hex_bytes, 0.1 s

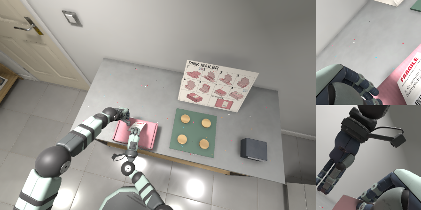R -135 858 211, -1 58 81, 27 -78 56, 0, tips 12 33 104, 17 41 105, 3 47 104, -11 46 101. L -184 878 280, 5 96 -28, -22 -27 -94, 5, tips 13 -31 105, 18 -48 106, 4 -49 105, -10 -49 102. Base. Camera 1819, 0 92 39, 100 0 0

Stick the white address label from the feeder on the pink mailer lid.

7D878B7F97C87FD80CFFF8008008008008008008008008008008008008977FE853800800800EF7800800800800800800800800800800800800800800800
